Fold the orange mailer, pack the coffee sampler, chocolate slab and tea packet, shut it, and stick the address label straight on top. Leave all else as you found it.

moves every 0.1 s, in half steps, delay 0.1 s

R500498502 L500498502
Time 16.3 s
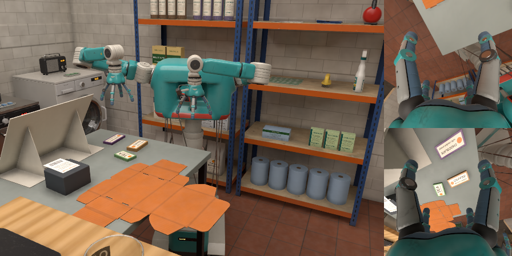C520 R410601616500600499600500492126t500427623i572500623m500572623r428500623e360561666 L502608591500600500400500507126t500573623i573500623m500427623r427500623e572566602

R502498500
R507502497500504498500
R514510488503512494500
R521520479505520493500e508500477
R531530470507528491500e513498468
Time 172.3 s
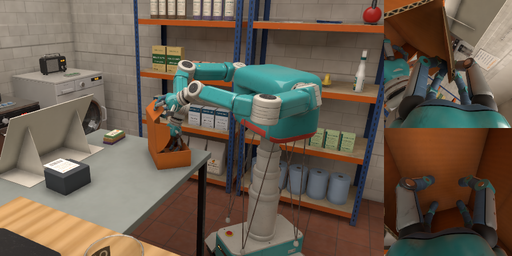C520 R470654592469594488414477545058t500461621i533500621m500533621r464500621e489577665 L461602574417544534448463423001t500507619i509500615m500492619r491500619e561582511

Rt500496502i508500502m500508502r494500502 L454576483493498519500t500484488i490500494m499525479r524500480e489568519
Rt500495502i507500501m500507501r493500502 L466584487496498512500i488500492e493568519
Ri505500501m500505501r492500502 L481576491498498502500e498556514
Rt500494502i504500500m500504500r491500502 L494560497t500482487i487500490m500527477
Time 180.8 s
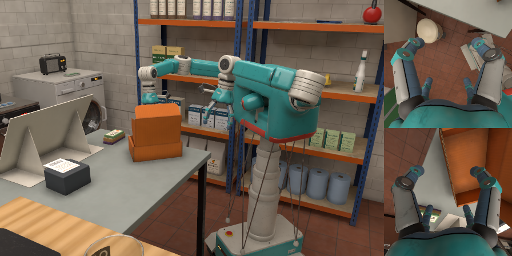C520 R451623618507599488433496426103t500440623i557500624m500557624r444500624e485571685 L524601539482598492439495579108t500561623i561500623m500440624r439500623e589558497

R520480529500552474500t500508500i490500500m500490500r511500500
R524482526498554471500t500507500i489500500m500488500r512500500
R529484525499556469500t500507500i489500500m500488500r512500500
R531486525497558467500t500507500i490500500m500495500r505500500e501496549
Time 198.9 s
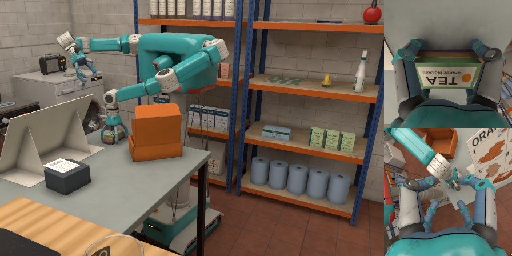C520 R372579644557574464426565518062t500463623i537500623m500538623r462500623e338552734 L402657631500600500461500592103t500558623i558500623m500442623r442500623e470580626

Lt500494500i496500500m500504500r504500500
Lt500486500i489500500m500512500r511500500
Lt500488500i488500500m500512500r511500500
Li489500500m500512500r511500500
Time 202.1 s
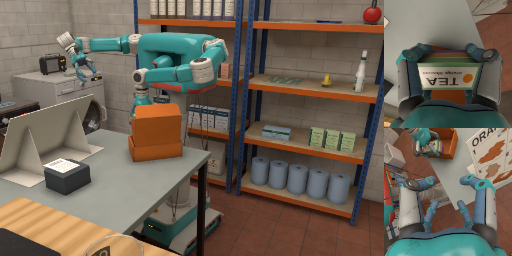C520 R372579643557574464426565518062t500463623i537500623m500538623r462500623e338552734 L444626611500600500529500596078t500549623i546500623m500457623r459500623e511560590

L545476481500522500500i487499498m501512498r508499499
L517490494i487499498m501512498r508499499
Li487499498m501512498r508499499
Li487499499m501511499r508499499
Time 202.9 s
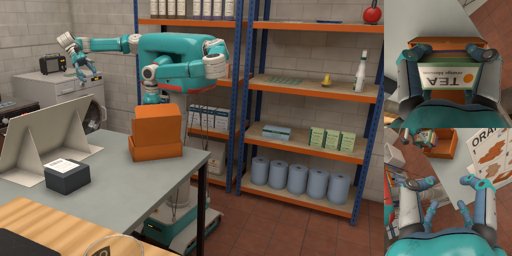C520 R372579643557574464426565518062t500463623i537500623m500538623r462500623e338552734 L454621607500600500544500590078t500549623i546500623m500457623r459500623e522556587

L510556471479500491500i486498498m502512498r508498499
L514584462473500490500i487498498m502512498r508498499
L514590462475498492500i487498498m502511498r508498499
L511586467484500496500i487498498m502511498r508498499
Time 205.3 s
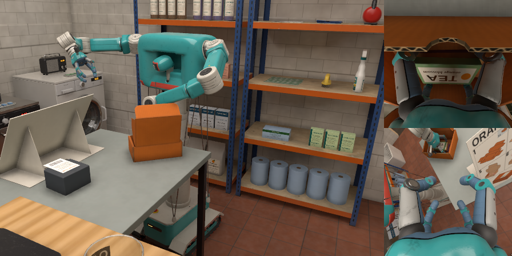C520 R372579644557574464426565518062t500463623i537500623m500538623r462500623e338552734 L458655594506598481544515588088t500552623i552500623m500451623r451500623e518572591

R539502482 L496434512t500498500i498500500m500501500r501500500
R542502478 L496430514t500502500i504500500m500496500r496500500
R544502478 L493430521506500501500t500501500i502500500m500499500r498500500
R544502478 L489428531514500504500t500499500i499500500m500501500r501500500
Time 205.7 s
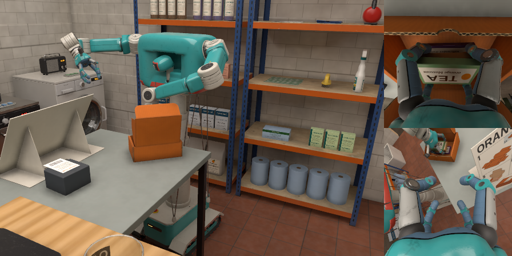C520 R380580639557574464426565518062t500463623i537500623m500538623r462500623e339553727 L457642596506598481544515588084t500550623i549500623m500452623r453500623e519564589

R541502480 L490430537519496507500t500501500i499500500m500501500r501500500
R541502480 L490436539521486509500t500502500i501500500m500499500r499500500
R541502480 L493442533519472509500t500504500i503500500m500497500r497500500
R542502478 L498444524513456506500t500509501i510500500m500488500r488500500
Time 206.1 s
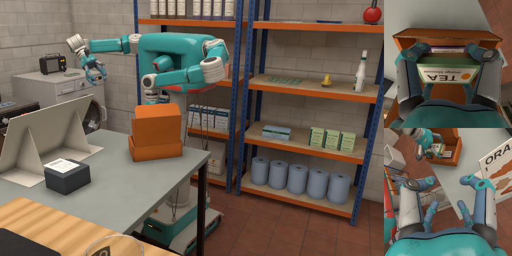C520 R388581634557574464426565518062t500463623i537500623m500538623r462500623e340554721 L454628604501600495537504593086t500551623i550500623m500452623r452500623e522559588

R544502478 L506448515508442503500t500518500i520500499m500481499r481500499
R542502478 L509454509504436501500t500520498i521500499m500479499r479500499
R541502480 L509458505502432500500t500513499i514500499
R541502480 L509458505500432500500t500505500m500493500
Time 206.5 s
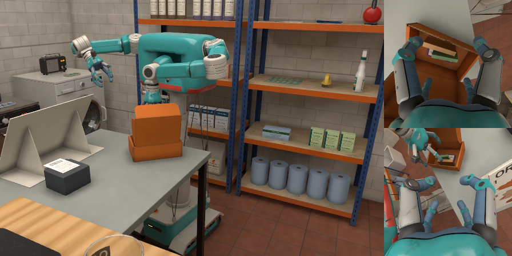C520 R397582628557574464426565518062t500463623i537500623m500538623r462500623e343555714 L455618607500600500495500600126t500571623i570500623m500431623r431500623e524556587

R541502480 L510458503500432500500r498500500
R542502478 L510460503500432500500t500499500
R542502478 L512460504500432500500
R542502478e517494468 L512460504500432500500
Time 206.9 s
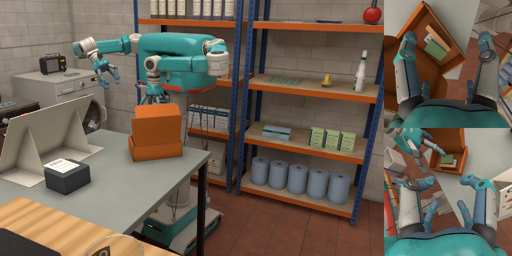C520 R405583624557574464426565518062t500463623i537500623m500538623r462500623e346555708 L457611608500600500452500588126t500573623i573500623m500427623r427500623e526553587

R541502480500498500500 L510460503500432500500
R541502480 L510460503500432498500
R533502485 L507466505500448500500
R517500494 L506482503500474500500
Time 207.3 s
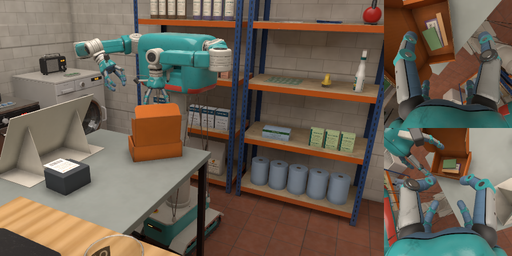C520 R415584618557574465426565518062t500463623i537500623m500538623r462500623e350555700 L459602608500600500413500549126t500573623i573500623m500427623r427500623e528548586

L502494502
hold
hold
hold
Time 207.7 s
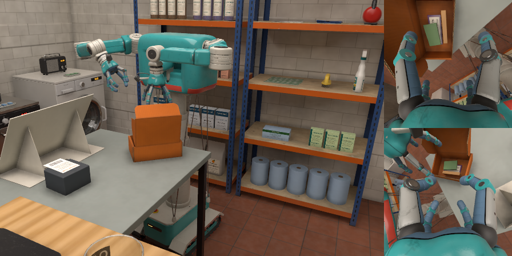C520 R416584618557574465426565518062t500463623i537500623m500538623r462500623e351555699 L459601608500600500410500544126t500573623i573500623m500427623r427500623e528548586

L492532527510504503500
L482566550519508509500
L480582556523508509500
L480582550523508509500
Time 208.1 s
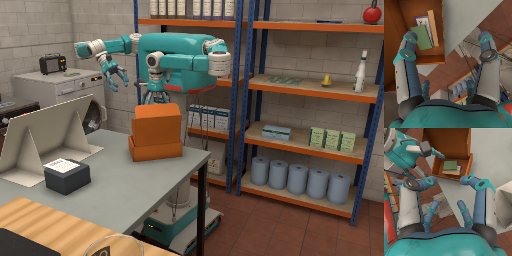C520 R415584618557574465426565518062t500463623i537500623m500538623r462500623e351555700 L457610615496600509412493547126t500573623i573500623m500427623r427500623e527554587

L487582534515506506500
L493578517508504503500
L499574504
L503568496502500502500
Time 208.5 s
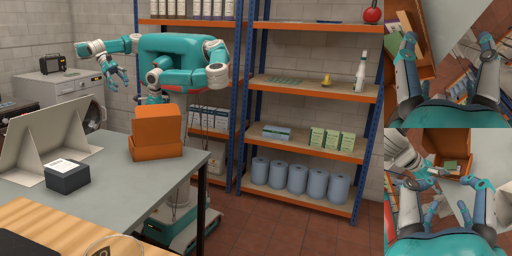C520 R416584618557574465426565518062t500463623i537500623m500538623r462500623e351555700 L454628621494598519414485549126t500573623i573500623m500427623r427500623e526567588

L505540495
L502512498
hold
hold
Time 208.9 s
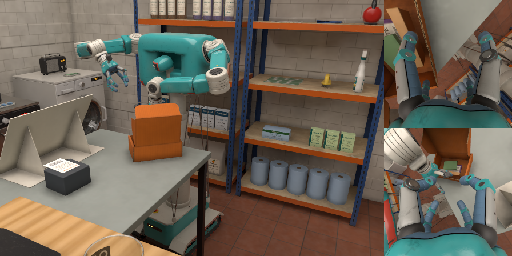C520 R415584618557574465426565518062t500463623i537500623m500538623r462500623e351555700 L454636620493598520414484549126t500573623i573500623m500427623r427500623e527572590

L502512502
L502526502
L502532502
L500528500
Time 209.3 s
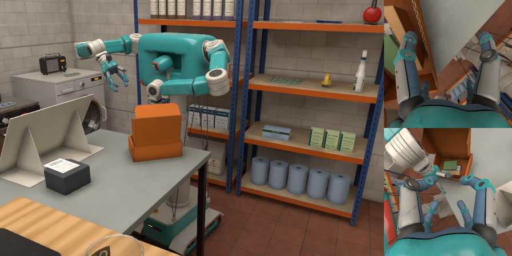C520 R416584618557574465426565518062t500463623i537500623m500538623r462500623e351555700 L455640620493598520414484549126t500573623i573500623m500427623r427500623e526574590

L503516492
L506504487
L507498483
L507496483
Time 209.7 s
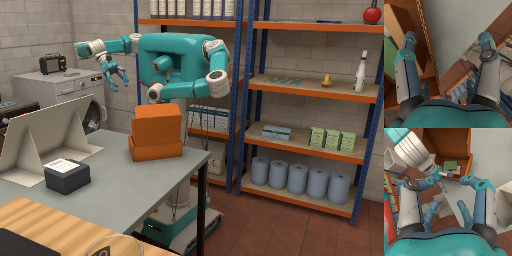C520 R416584618557574465426565518062t500463623i537500623m500538623r462500623e351555700 L455643618493598520414484549126t500573623i573500623m500427623r427500623e527576591

L507496483
L506496485
L508496485
L509496483
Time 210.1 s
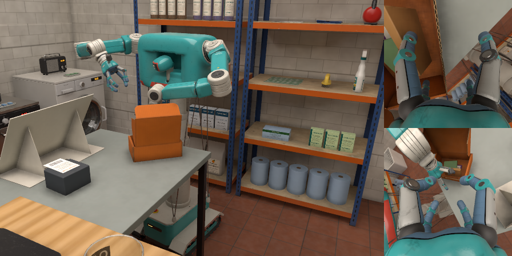C520 R416584618557574465426565518062t500463623i537500623m500538623r462500623e351555700 L456643614493598520414484549126t500573623i573500623m500427623r427500623e529575591

L507498483
L506494485
L503476494
L499454504
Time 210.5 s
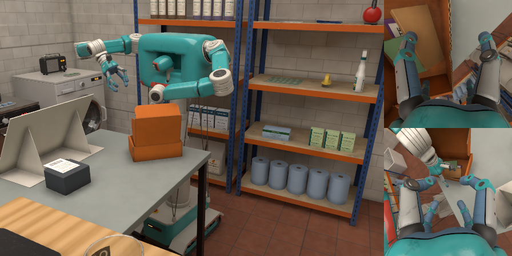C520 R416584618557574465426565518062t500463623i537500623m500538623r462500623e351555700 L458642611493598520414484549126t500573623i573500623m500427623r427500623e531574590

L499440506498498500500
L501434504494498497500
L502422500491498495500e492450489
L505412497487496494500e492440489
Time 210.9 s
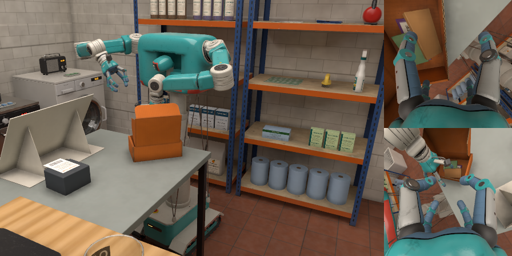C520 R416584618557574465426565518062t500463623i537500623m500538623r462500623e351555700 L458627611494599516413487548126t500573623i573500623m500427623r427500623e530565588

L505406493485494494500
L507406493485494494500
L507406493485494494500
L505414495485496494500
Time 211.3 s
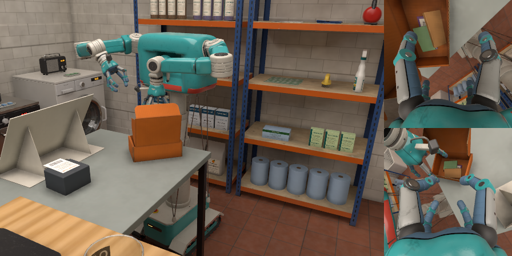C520 R416584618557574465426565518062t500463623i537500623m500538623r462500623e351555700 L459610609498600506411495546126t500573623i573500623m500427623r427500623e529555587

L503446496490498497500
L502480500
hold
hold
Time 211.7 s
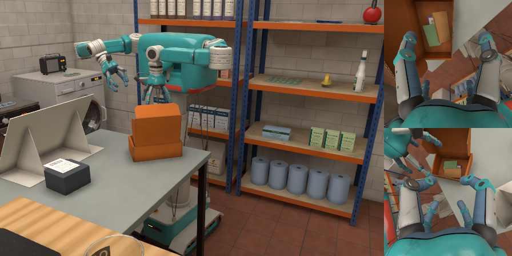C520 R416584618557574465426565518062t500463623i537500623m500538623r462500623e351555700 L459601608500600500410500544126t500573623i573500623m500427623r427500623e528548586

hold
hold
L492526513505492519500t500495500i494500500m500505500r506500500
L482556524512486538500
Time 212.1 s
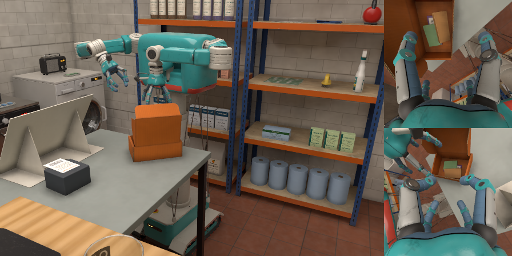C520 R415584618557574465426565518062t500463623i537500623m500538623r462500623e351555700 L458601609498600500410498544126t500572623i573500623m500428623r428500623e528548586

R502496500 L479568529516484545500t500495500i495500500m500504500r505500500
L477568529516484545500t500496500i496500500m500504500r503500500
L480572525512486538500t500499500i498500500m500501500
L487574518510490530500t500497502i492500502m500507502r508500502
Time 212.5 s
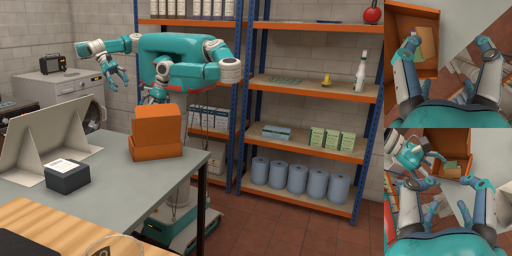C520 R415584618557574465426565518062t500463623i537500623m500538623r462500623e351555699 L453616615466594509412465531118t500566623i565500623m500434624r435500623e538561588

L495574509506494517500t500499500i499500500m500501500r501500500
L500570500t500498501i496500501m500503501r504500501e512540512
L500562498500500502500t500494501i491500501m500508501r509500501e500532510
L500554500500500502500t500500499i499500500m500500499r501500500e500530510
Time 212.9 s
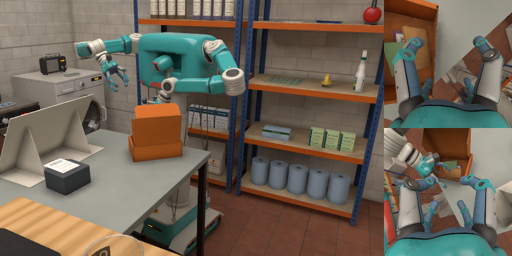C520 R416584618557574465426565518062t500463623i537500623m500538623r462500623e351555699 L452632616456589511415455526113t500564624i561500624m500437625r439500624e544573591

L502548500i505500499m500497499r495500499
L502546500m500495498
L502544502
L502542502
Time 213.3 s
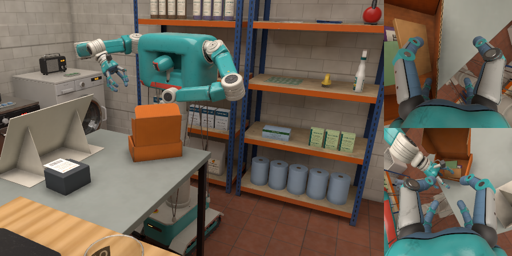C520 R416584618557574465426565518062t500463623i537500623m500538623r462500623e351555699 L452643616456589511415454526113t500564623i563500624m500437624r437500624e544580594

L500526502
hold
hold
hold
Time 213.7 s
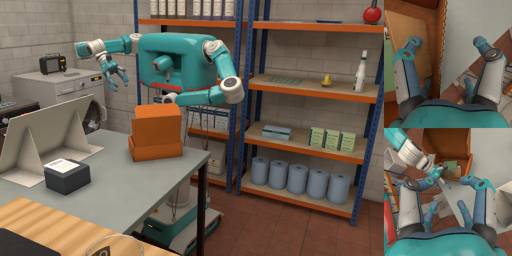C520 R415584618557574465426565518062t500463623i537500623m500538623r462500623e351555699 L452648616456589511415455527114t500564623i564500623m500436623r436500623e543583595

L494496497
L486498496
L487498492
L491498491
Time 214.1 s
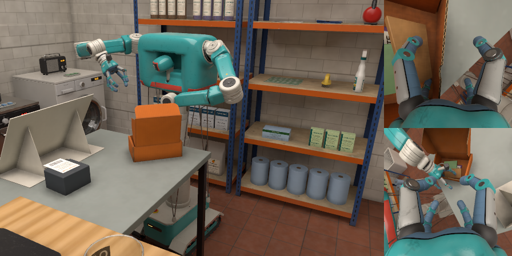C520 R415584618557574465426565518062t500463623i537500623m500538623r462500623e351555699 L450649615456589511415455526114t500564623i564500623m500436623r436500623e542583595

L494496487
L496496487
L496496487
L496498485
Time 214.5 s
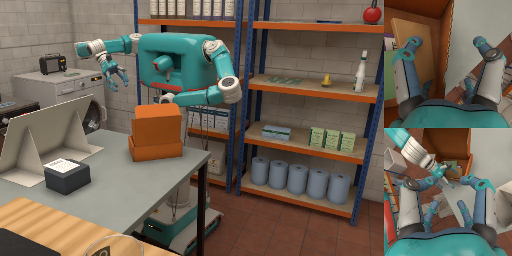C520 R415584618557574465426565518062t500463623i537500623m500538623r462500623e351555699 L448648612456589511415455526114t500564623i564500623m500436623r436500623e541583594

L496498485
L496496489
L497496493
hold
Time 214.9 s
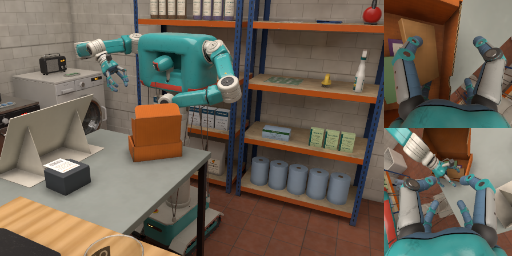C520 R415584618557574465426565518062t500463623i537500623m500538623r462500623e351555699 L447648609456589511415455526114t500564623i564500623m500436623r436500623e540582594

hold
hold
L509488509
L516476517
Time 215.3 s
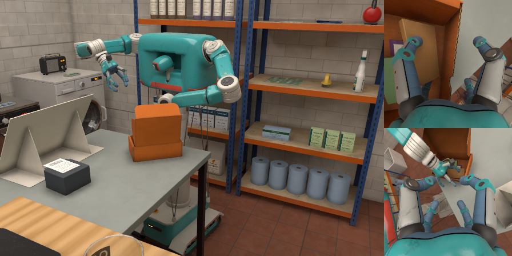C520 R415584618557574465426565518062t500463623i537500623m500538623r462500623e351555699 L447648609456589511415455526114t500564623i564500623m500436623r436500623e540582594

L514454516
L506436511
L501426506e500456484
L503424507499502496500t500503500i503500500m500497500r497500500
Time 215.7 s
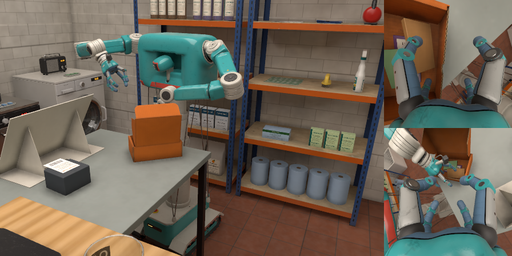C520 R415584618557574465426565518062t500463623i537500623m500538623r462500623e351555699 L449636612456589511415454526114t500564623i564500623m500436623r436500623e543575592

L512418502494506485500t500509500i509500500m500491500r491500500
L519412497492510473500m500492500
L524406491489512464500
L526404490486514459500
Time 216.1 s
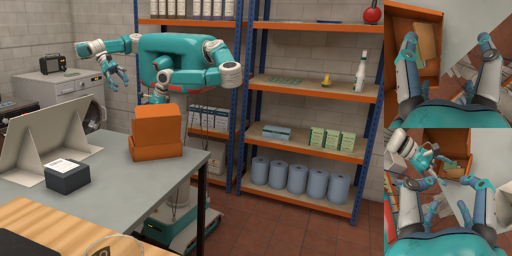C520 R416584618557574465426565518062t500463623i537500623m500538623r462500623e351555699 L453620611469595508411468533126t500572623i573500623m500427623r427500623e539565589

L528404488486516457500
L526412490488516460500
L517444494492508473500
L508480499
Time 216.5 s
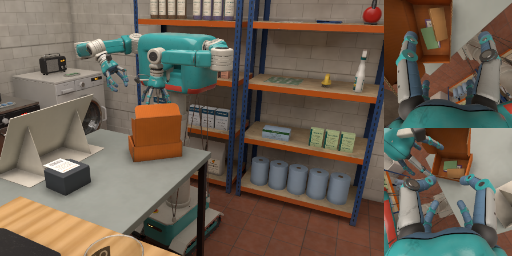C520 R415584618557574465426565518062t500463623i537500623m500538623r462500623e351555699 L459601609499600500410499544126t500573623i573500623m500427623r427500623e528547586

hold
L502498500
hold
hold
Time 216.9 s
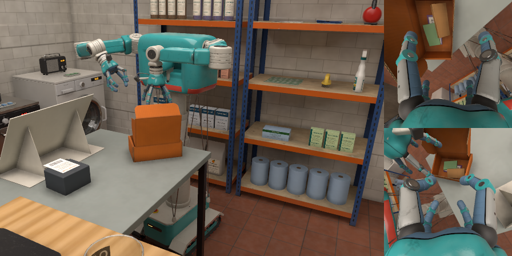C520 R416584618557574465426565518062t500463623i537500623m500538623r462500623e351555699 L459601608500600500410500544126t500573623i573500623m500427623r427500623e528547586

L500498500
hold
L500498502
hold
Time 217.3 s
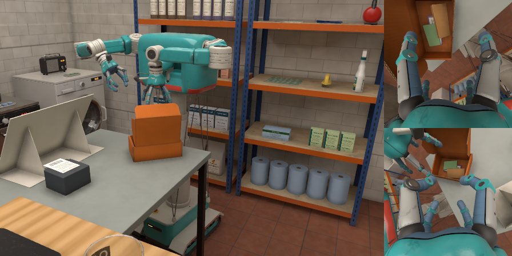C520 R415584618557574465426565518062t500463623i537500623m500538623r462500623e351555699 L459601608500600500410500544126t500573623i573500623m500427623r427500623e527547586

hold
hold
L509470477
L517446454
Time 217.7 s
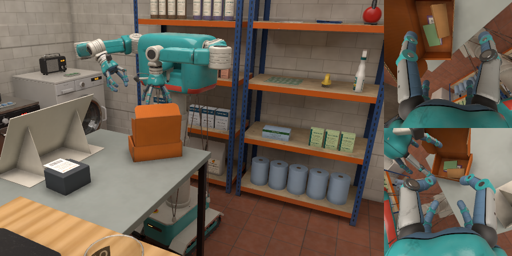C520 R415584618557574465426565518062t500463623i537500623m500538623r462500623e351555699 L459600608500600500410500544126t500573623i573500623m500427623r427500623e527547586

L520452444
L520472444
L525486429
L531494414
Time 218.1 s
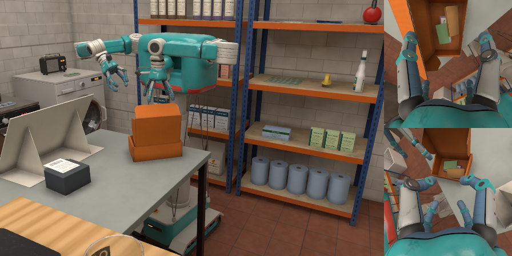C520 R415584618557574465426565518062t500463623i537500623m500538623r462500623e351555699 L463592595500600500410500544126t500573623i573500623m500427623r427500623e534543587

L534498408
L534498408
L534496408
L534498410498502500500
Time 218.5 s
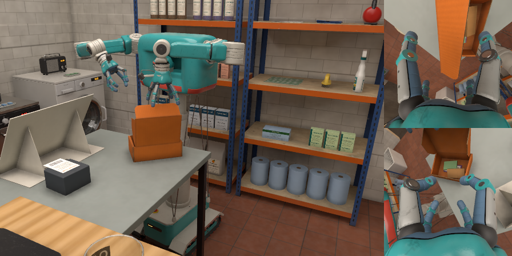C520 R415584618557574465426565518062t500463623i537500623m500538623r462500623e351555699 L470592575500600501410500544126t500573623i573500623m500427623r427500623e540543587

L527506431
L517518456
L507538481
L500554500
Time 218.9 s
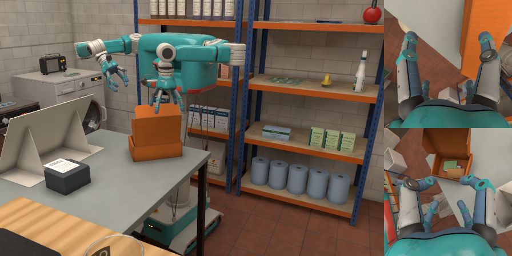C520 R415584618557574465426565518062t500463623i537500623m500538623r462500623e351555699 L474595562500600500410500544126t500573623i573500623m500427623r427500623e542544587

L494542523
L488518543
L484504552e502498500
L482506554r501500500e496496499
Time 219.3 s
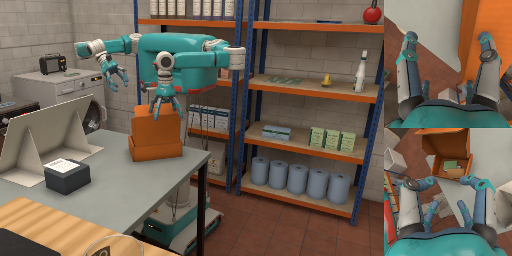C520 R415584618557574465426565518062t500463623i537500623m500538623r462500623e351555699 L473603567500600500410500544126t500573623i573500623m500427623r426500623e542548587

L484508550
L485512546
L485514544
L487514545r502500500
